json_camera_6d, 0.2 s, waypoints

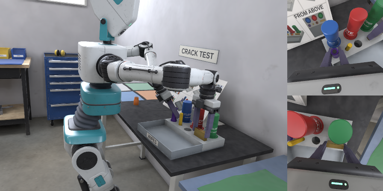R 267 168 1001, -8 96 27, 48 27 -83, 70. L 181 105 1176, 50 80 33, 17 29 -94, 25. Base. Camera 489, 8 -96 -28
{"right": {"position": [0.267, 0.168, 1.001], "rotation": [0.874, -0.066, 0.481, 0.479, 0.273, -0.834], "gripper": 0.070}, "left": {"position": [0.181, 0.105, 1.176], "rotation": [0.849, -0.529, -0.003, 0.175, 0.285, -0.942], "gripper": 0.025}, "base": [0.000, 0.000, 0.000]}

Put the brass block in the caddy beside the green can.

{"right": {"position": [0.267, 0.172, 1.002], "rotation": [0.874, -0.067, 0.481, 0.479, 0.273, -0.834], "gripper": 0.064}, "left": {"position": [0.180, 0.105, 1.176], "rotation": [0.849, -0.528, -0.002, 0.175, 0.284, -0.943], "gripper": 0.020}, "base": [0.000, 0.000, 0.000]}
